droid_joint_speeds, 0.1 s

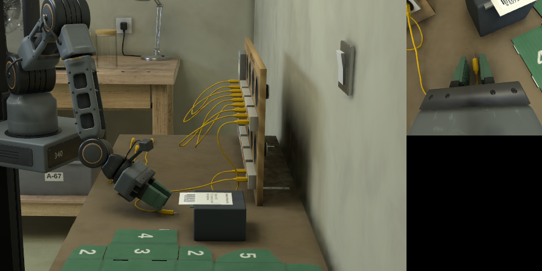R joints 31 50 111 128 45 18, 570 -180 38, 84 15 -52, 17 -98 0, 23. Torso joints 504. Base. Camera 1282 -1488 568, -41 88 -25, 91 42 1

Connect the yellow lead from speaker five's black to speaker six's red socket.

[-0.01, 0.14, -0.10, 0.04, 0.02, -0.04, 0.76, 0.000, 0.000, 0.000, 0.00]
